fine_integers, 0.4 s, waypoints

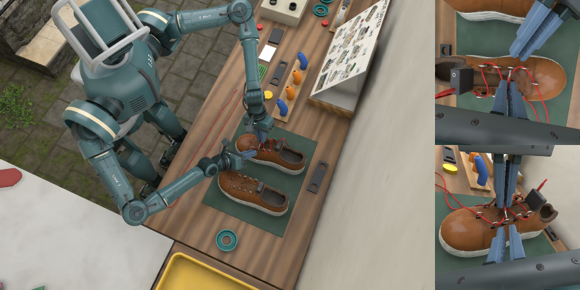R 527 38 86, 55 74 -38, 75 -24 62, 8. L 538 102 103, 31 -23 -92, -93 13 -34, 5. Base. Camera 676 -530 1392, -20 38 -90, 90 43 -2
52673,3821,8583,-17048,-18606,-16808,778,53831,10162,10276,-19235,22956,-5760,464,0,0,0

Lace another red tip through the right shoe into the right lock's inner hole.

53364,4317,8387,-17110,-18199,-13793,889,53887,9414,9600,-19364,23009,-5976,28,-24,12,1
